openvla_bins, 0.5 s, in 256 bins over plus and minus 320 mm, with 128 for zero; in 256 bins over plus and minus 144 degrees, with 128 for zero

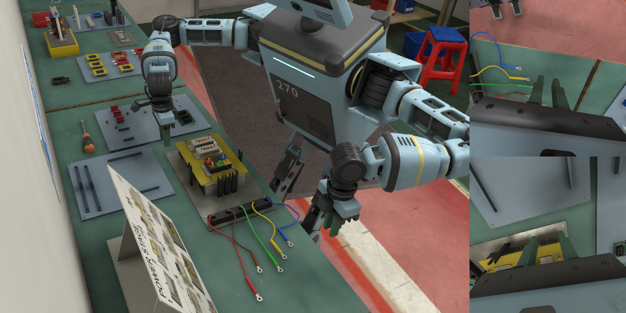R -235 -59 1403, -2 79 61, -40 -57 72, 40. L 241 179 1042, -4 80 60, 38 57 -73, 17. Base. Camera 911, 3 -79 -61

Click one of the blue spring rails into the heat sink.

81 140 123 128 129 129 93 128 128 128 128 128 128 40 128 128 128
